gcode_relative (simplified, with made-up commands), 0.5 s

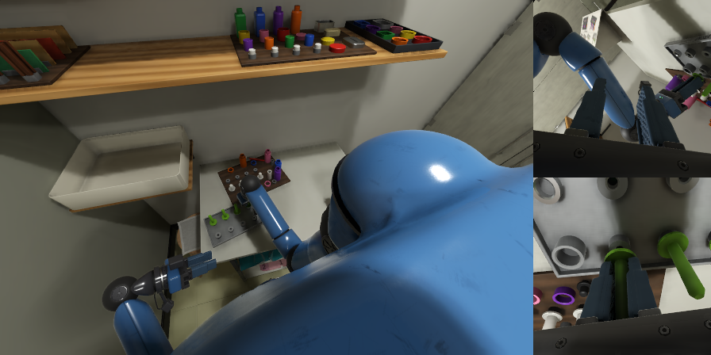R 495 -246 866, 26 -2 -97, 8 100 0, 16. L 311 10 1021, -17 -92 -36, 87 3 -50, 36. Base. Head -38 52. Camera 89 -46 1638, 48 -38 -79, -62 -78 0

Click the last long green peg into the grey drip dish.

T1 G91 G1 X-0.8 Y-0.3 Z-19.8 A0.0 B0.0 C0.0 S0.0
